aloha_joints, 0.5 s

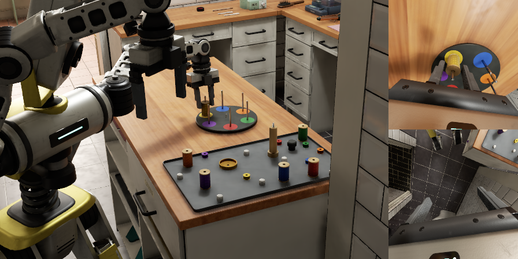R joints 152 -6 -131 51 -18 105 -137, 404 5 432, 0 0 -100, 0 100 0, 110. L joints 87 127 -99 50 106 -85 -104, -42 743 59, 12 -6 -99, 44 90 0, 41. Torso joints 390. Base. Camera 1071 -747 848, -56 71 -43, 80 60 -5
[1.520, 2.209, -1.721, 0.872, 1.853, -1.480, -1.819, 0.37, 2.659, -0.105, -2.282, 0.898, -0.306, 1.831, -2.398, 1.00, 0.390, 0.000, 0.000, 0.000]

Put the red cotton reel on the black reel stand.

[1.370, 2.228, -1.576, 0.944, 1.904, -1.537, -1.752, 0.37, 2.657, -0.106, -2.283, 0.894, -0.306, 1.833, -2.398, 1.00, 0.390, 0.000, 0.000, 0.000]
